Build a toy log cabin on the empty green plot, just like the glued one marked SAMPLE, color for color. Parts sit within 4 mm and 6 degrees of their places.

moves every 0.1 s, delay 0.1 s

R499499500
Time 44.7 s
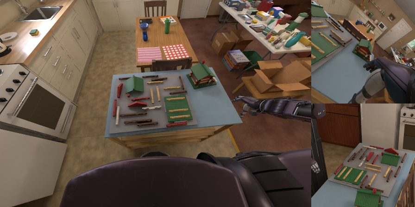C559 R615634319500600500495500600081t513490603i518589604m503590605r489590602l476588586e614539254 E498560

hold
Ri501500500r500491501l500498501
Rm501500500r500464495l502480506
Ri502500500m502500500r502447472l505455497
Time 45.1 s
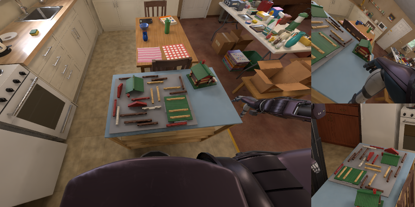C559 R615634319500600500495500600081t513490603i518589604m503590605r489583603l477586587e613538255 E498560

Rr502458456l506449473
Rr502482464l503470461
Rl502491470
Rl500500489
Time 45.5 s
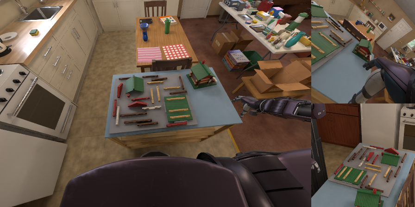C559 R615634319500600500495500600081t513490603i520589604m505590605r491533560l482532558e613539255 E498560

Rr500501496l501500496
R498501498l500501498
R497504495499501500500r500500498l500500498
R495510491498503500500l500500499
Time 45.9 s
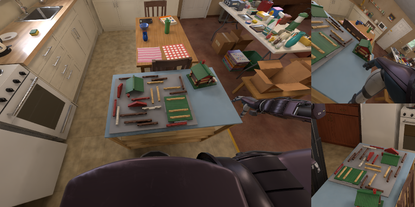C559 R615634319500600500495500600081t513489603i520589604m505590605r491534556l482533551e614539254 E498560

R492517487497506501500
R486525483496507501500
R476530482496507502500
R465534484495506503500
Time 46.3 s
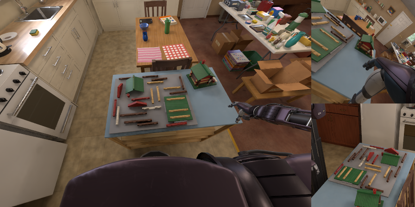C559 R611643313498600495503505600081t513489603i520589604m505590605r492533556l482533550e615544251 E498560

R454535489495504503500
R443533494496502502500e497544501
R433526502497500502500e494543508
R427517510499497502500e490541519
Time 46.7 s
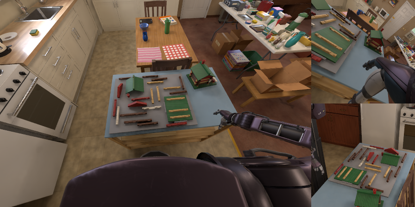C559 R591656309494599489508511599081t513489603i520589604m505590605r492533556l482533550e615561248 E498560

R425510513500495501500e487537525
R427501516503493499500e484532530
R433493516505492498500e483525532
R442488515506492497500e483518532
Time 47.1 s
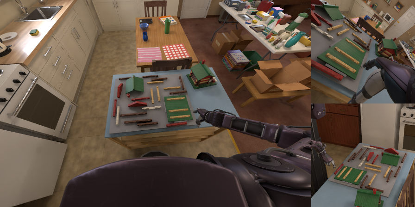C559 R562660314495599491501509600081t513489603i520589604m505590605r492533556l482533550e610576258 E498560

R452486513506493497500e484512530
R463486510505494497500e487506525
R474489507504496498500e490503518
R485493504503497499500e494501511
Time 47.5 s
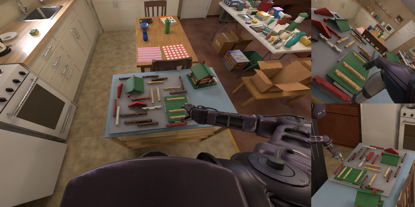C559 R544654319499600498492502600081t513489603i520589604m505590605r492533556l482533550e604582270 E498560

R493497501
hold
hold
hold
hold
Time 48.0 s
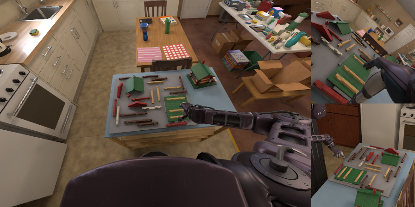C559 R541653320500600500490500599081t513489603i520589604m505590605r492533556l482533550e602582273 E498560

hold
R498500499
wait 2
R499499500
hold
Rt500504501i500495501m500495500
R493500504t500512501i500485501m500488500
R486500510t500512501m500488500
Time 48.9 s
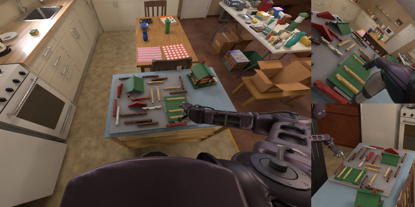C559 R541653320500600500490500599081t513490604i520587605m505588605r492533556l482533550e602582273 E498560

R474500519t500512500i500489500m500488500
R464499526t500511500i500489500m500488500
R458499530t500512500i500489500m500488500
R456500531t500512500i500489500m500488500
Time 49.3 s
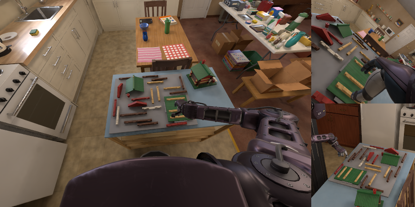C559 R532653327500600500490500599053t513506605i520570606m505572605r492533556l482533550e595587281 E498560

R455499531t500511500i500494500m500488500e460510531
R455499531t500509500i500494500m500495500e457507530
R454499529t500503500i500496500m500496500e456506527
R452499526t500499500i500499500m500499500e454506523
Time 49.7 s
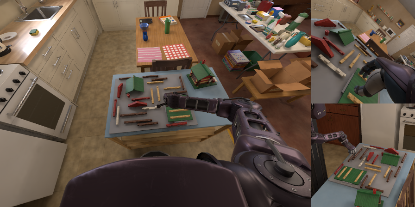C559 R514653340500600500490500599027t513520605i520559606m505558605r492533556l482533550e578592293 E498560

R449499520t501508498i500495499m500494498r500500499l500500499e452506520
R448499513t500502500i500499500m500499500l501500500
R448499499t500508498i499495499m500496499l500500499
R450499485t499498501i500501500m500502501l500500501
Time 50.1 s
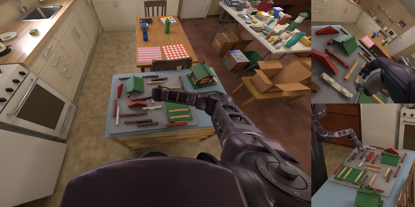C559 R494653349500600499490501599018t513524604i520555605m505554604r492533555l482533550e559594301 E498560

R458500470
R466502459r500500501e477511495
R472510455e480510494
R476520457e478503499
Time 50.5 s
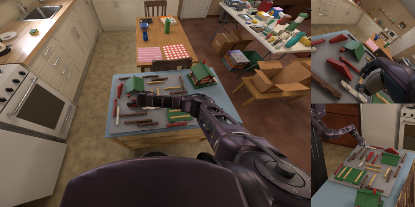C559 R477653339500600500490500599020t512523605i520556605m505556605r492533555l482533550e546599301 E498560

R480532464e477505497
R485541474e479513489
R491544483e483519483
R495541489e486517483
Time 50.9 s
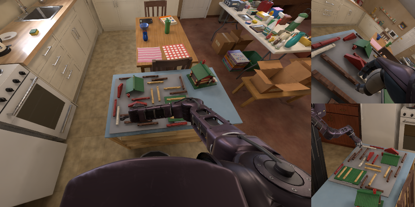C559 R469665324500600500490500599021t512523605i520556605m505556605r492533556l482533551e537602298 E498560

R498532494
R499521498500500500500
R500511500
hold
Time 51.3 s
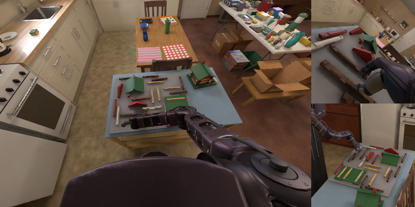C559 R467679321500600500490500599021t512523605i520556605m505556605r492533556l482533551e532608293 E498560

hold
hold
hold
R499503498
R499507497
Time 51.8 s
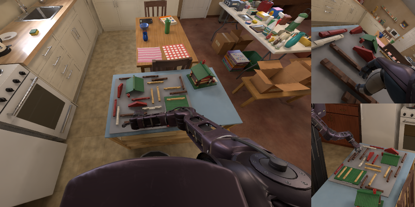C559 R467680321500600500490500599021t512523605i520556605m505556605r492533556l482533551e532608292 E498560

R499512496
R500515497
R500514498
R500511499
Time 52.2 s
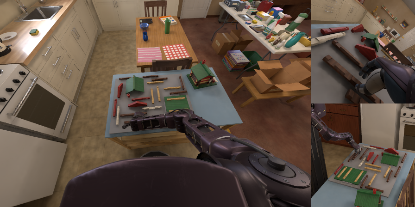C559 R467685320500600500490500599021t512523605i520556605m505556605r492533556l482533551e530610290 E498560

R499506500
hold
hold
Rt500507500i500496500m500495500
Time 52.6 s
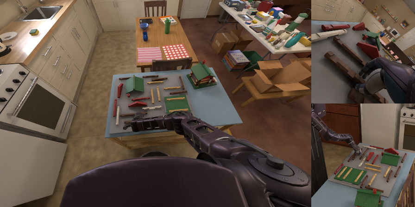C559 R467688320500600500490500599021t512522605i520556605m505556605r492533556l482533551e529611289 E498560

hold
Ri500495500m500494500
Rt501505499i500499500m500498499l500500499
Rt501511497i499497499m500496498r500501498
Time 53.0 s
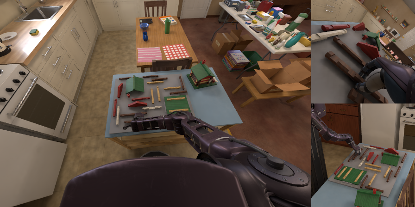C559 R467688320500600500490500599015t512525606i520553606m505553606r492533556l482533551e529611289 E498560

Rt502517494i499494498m500494497r500500497l501500498
R500499499t502517493i499493497m500492496l501500498
R500493499t502516494r500500498l501500498
R500484500t501515495r500500498l501500498
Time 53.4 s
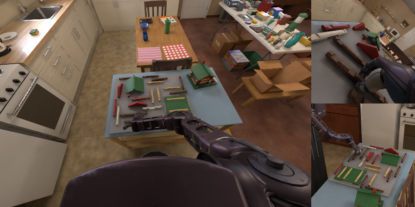C559 R467687320500600500490500599013t513528605i520553605m506553606r492533553l482533549e529611289 E498560

R501472500500497500500m499492497r500500498l501500498e512489515
R503464499500494499500e518484519
R510457499500491499500r500500498l500500498e527481522
R518456499500489500500e536478521
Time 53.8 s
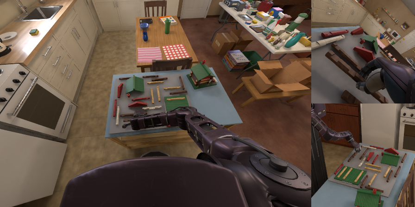C559 R468677320500600500486500599013t512527604i520553605m506553605r492533551l483533546e534607294 E498560

R531467499500488500500e545478516
R542480499499488500500r500501498l500501498e551480508
R544491499499489500500e549483502
R539497499500491500500e542486498
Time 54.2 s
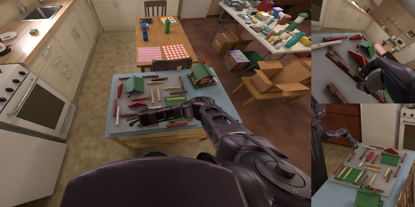C559 R479664320500600500470500595013t512527604i520553605m506553605r492534549l482533545e552599300 E498560

R528500498500494500500
R517500499i499493498r500501499l500501499
R507500499
hold
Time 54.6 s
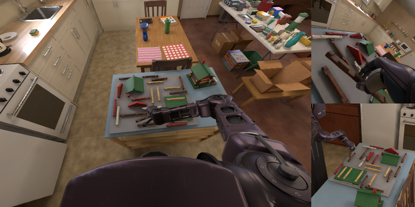C559 R492663320500600500462500592013t512527604i520553605m505553605r492534548l482534543e564594299 E498560

hold
Rr499501499
hold
B501499504
B502498515
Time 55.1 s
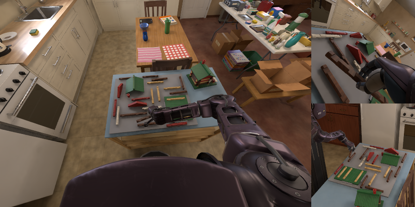C559 R493663320500600500462500592013t512527604i520553605m506553605r491536547l482535542e565594299 E498560

B504496531
B506494547
B508492559
B510491567
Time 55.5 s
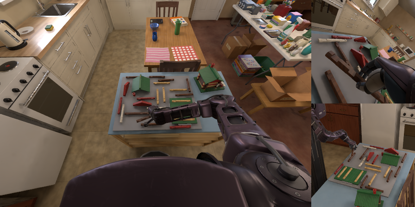C559 R493663320500600500462500592013t512527604i520553605m506553605r491536547l482535542e567594297 E498560

B510491570
B510492569
B509492563
B507493553
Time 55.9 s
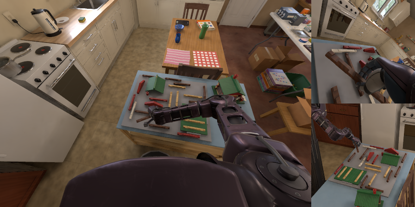C559 R492663320500600500462500592013t512527604i520553605m506553605r491536547l482535542e566594297 E498560

B505495540
B503497523
hold
hold
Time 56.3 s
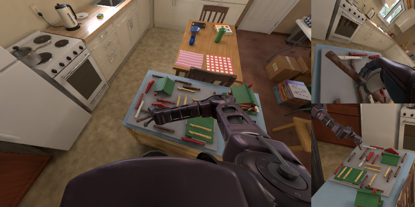C560 R493663320500600500462500592013t512527604i520553605m506553605r491536547l482535542e565594298 E498560

hold
hold
hold
R506500495
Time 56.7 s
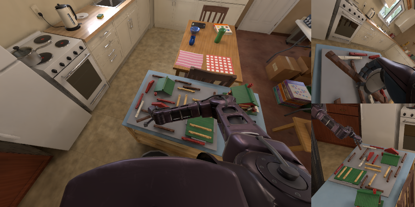C559 R493663320500600500462500592013t512527604i520553605m506553605r491536547l482535542e565594299 E498560

R515500489500498500500
R528500482500494500500
R538499476500489500500
R545500473500486500500e546481480
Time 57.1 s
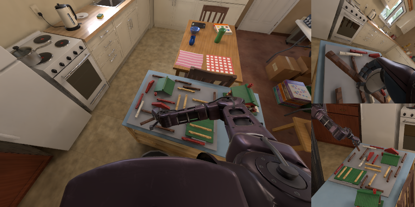C559 R501663315500600500457500590013t512527604i520553605m506553605r491536547l482535542e572593296 E498560

R547500474500484500500e546476478
R549500478500483500500
R550500481500483500500
R552500486500483500500
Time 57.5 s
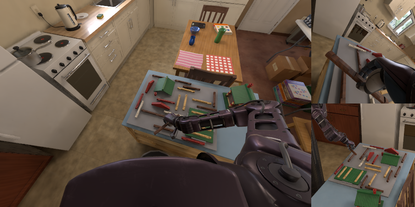C559 R521663305500600501437499578013t512527604i520553605m505553605r491536547l482535542e591585287 E498560

R553500492499483499500
R554500502499483499500
R552500511499483500500
R549502521500483500500
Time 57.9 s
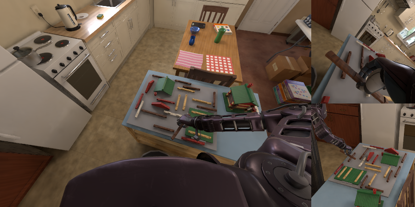C559 R543663304500600500420500560013t512527604i520553605m505553605r491536547l482535542e604572276 E498560

R546504527500483500500
R542512529500483500500e492495516
R537521527499484500500e488515515
R528531519499488499500e486528511
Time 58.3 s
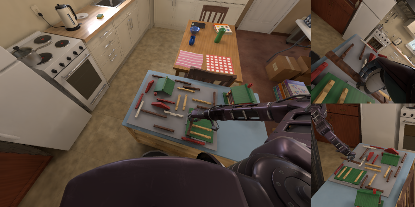C559 R562666314499600501408499539013t512527604i520553605m505553605r491536547l482535542e605565279 E498560

R518534512500492499500
R508529505
R502520501
R499509500
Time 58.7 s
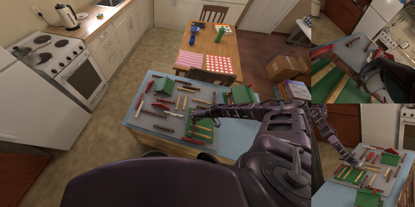C559 R569679319499600500404499530013t512527604i520553605m505553605r491536547l482535542e598577282 E498560

Rt502515495m499491496
hold
hold
R499500499
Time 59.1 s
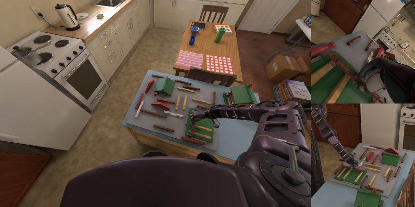C559 R569680319500600500405500530013t513527605i520553605m505553605r491536547l482535542e597579283 E498560

hold
R499502500501499503500
R500503500501499506500
R501504499502499507500
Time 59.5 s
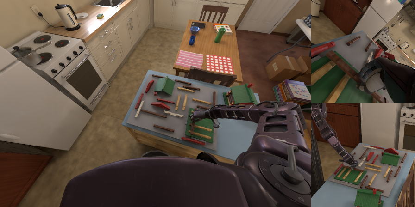C559 R569681319497600501404497529013t513527605i520553605m505553605r491536547l482535542e597580282 E498560

R501504499502499506500
R500505499501500504500
R499505500
R498505500
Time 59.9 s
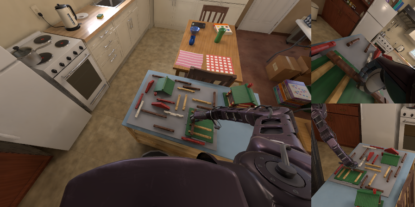C559 R569683319489599502405489529013t513527605i520553605m505553605r491536547l482535542e596585281 E498560

R499504499
R499502499
hold
hold
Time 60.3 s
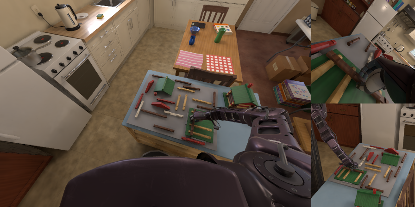C559 R569684319490599502405489529013t513527605i520553605m505553605r491536547l482535542e595587281 E498560

Rt500511497i499494499m500494498
Rt500504499i500498499m500498499
Rt500499500i500501500m500501500
Rt500497500i500503500m500503500
Rt500495500i500505500m500505500
Rt500494500i500506500m500505500r500499503l500499501
Rt500496500i500502500m500503500l500499504
Rr500499506
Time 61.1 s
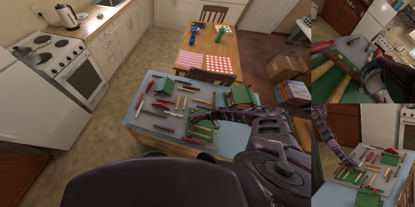C559 R569684319490599502405489529024t512522605i520558605m505558605r491535547l482534543e595587281 E498560

R499498500r500499503l501499505
R499492500
R499485499r500500502l500500503
R499475499
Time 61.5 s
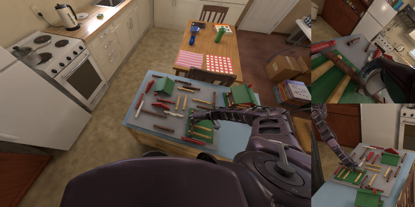C559 R569683319490599503405489529027t512520605i520558605m505559605r491534552l482533548e595585281 E498560

R499466499l500500501
R499458499r500500502
R499452500
R499450500
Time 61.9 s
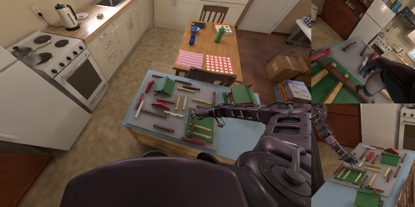C559 R569670319490599503405490529027t512520605i520558605m505559605r491534554l482533550e602574278 E498560

R499452499e516473480
R499457499e514482477
R500464499e511486479
R499474500
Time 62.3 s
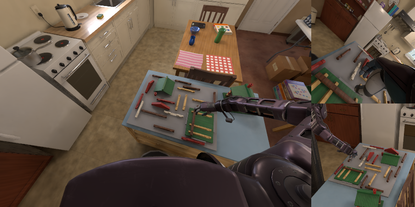C559 R569651319490599503405490529027t512520605i520558605m505559605r491534555l482533550e609562271 E498560

R498484500
R498492500
hold
hold
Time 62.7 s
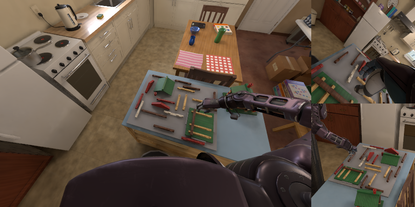C559 R569643319490599503405489529027t512520605i520558605m505559605r491534555l482533550e611559267 E498560

hold
R498500501
R494500505501502501500
R485499514501506502500
R475499524501510503500
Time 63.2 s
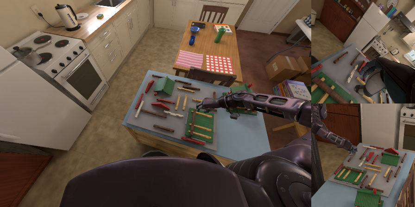C559 R568643320489599503405489530027t512520605i520558605m505559605r491534555l482533550e611559267 E498560

R465499534501514504500
R456499541500518506500e483503533
R448499544499523507500
R442499546498527507500
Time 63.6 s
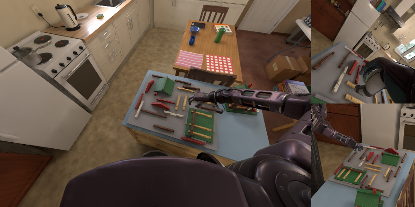C559 R555643333484599506413483547027t512520605i520558605m505559605r491534555l482533550e606561277 E498560

R437501543496530507500
R435503537494532507500
R436506528492532506500
R438510518491533504500
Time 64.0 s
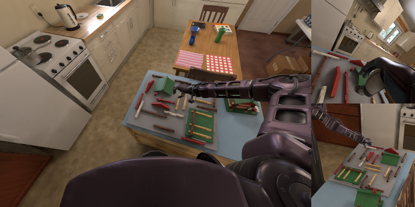C559 R531644350477597508441480578027t512520605i520558605m505559605r491534555l482533550e592562295 E498560

R442512506490533501500
R447513495490532498500
R454512486491530495500e444507523
R460510478492527492500e443504519
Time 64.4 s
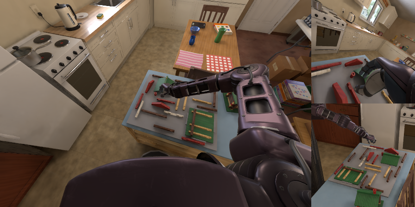C559 R507648354477597504482491598027t512520605i520558605m505559605r491534555l482533550e571567308 E498560

R467507474494524490500e446502514
R474505471495520490500e454505508
R481502473497516490500e460503505
R486500476498512491500e466500503
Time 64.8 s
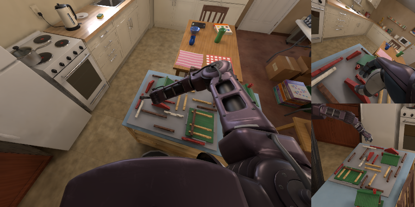C559 R495652344490599501516501599027t512520605i520558605m505559605r491534555l482533550e550569314 E498560

R491499482499508493500
R494499489500504496500
R497499494500502498500
hold
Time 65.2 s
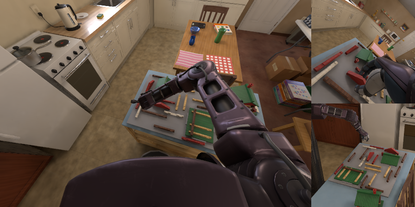C559 R491652337499600500529500596027t512520605i520558605m505559605r491534555l482533550e540569315 E498560

hold
hold
R499508499
R499518499
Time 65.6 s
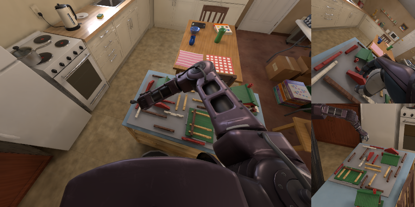C559 R490652337500600500530500596027t512520605i520558605m505559605r491534555l482533550e539569315 E498560

R499533499
R499544500
R499548499
R499543499e494539482
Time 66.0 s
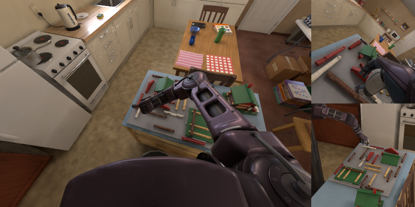C559 R490667337500600500530500596027t512520605i520558605m505559605r491534555l482533550e537579312 E498560

R500532499e499534483
R501521498e500522488
R500510499e499510495
hold
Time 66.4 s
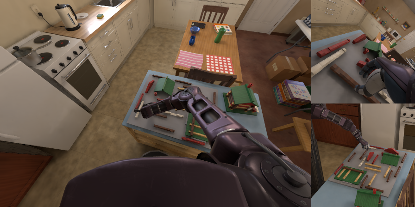C559 R491679337500600500530500595027t512520605i520558605m505559605r491534555l482533550e535592306 E498560

hold
R500500499500500499500
R500500499
hold
